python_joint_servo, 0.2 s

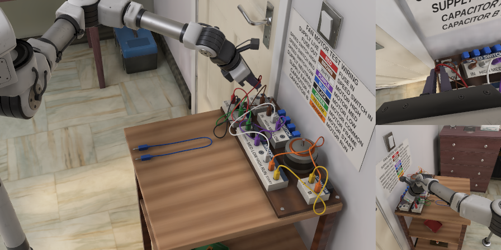R joints -43 95 97 100 117 53 129, 891 -100 912, 62 -19 -76, -31 -95 -1, 10. Torso joints 623. Base. Camera 80 -944 1802, 41 61 -68, 83 -56 -1
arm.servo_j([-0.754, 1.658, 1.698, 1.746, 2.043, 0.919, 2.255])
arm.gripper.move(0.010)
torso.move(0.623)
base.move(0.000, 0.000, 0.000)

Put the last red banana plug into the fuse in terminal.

arm.servo_j([-0.741, 1.653, 1.703, 1.753, 2.058, 0.928, 2.230])
arm.gripper.move(0.000)
